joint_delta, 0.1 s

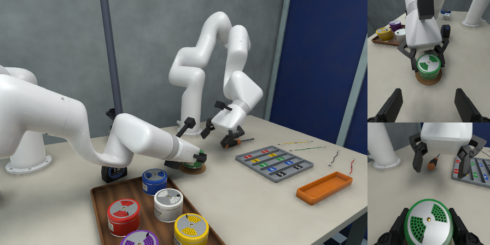R joints 154 -74 -114 131 -11 5 -84, 351 129 50, -28 83 -49, 95 32 0, 68. L joints 66 -37 -86 165 31 35 -128, 341 227 86, 7 -82 -56, -100 -9 1, 89. Camera 874 -286 381, -78 55 -31, 57 82 4

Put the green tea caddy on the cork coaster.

R503484490492494502488521
